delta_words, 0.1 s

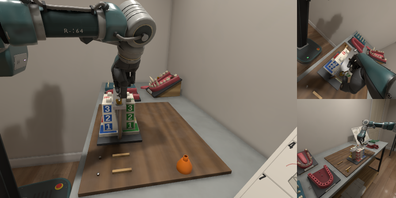R -82 156 450, 0 100 0, -37 0 93, 17, tips 17 24 106, 17 70 107, 6 43 73, -10 40 66, -21 39 59. Camera 1151, 2 34 94, 100 -5 0

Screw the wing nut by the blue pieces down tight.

R left 1 down 10 cw 1 tipleft 1 close 5t501504501i501496501m500500501r500500500l500500501
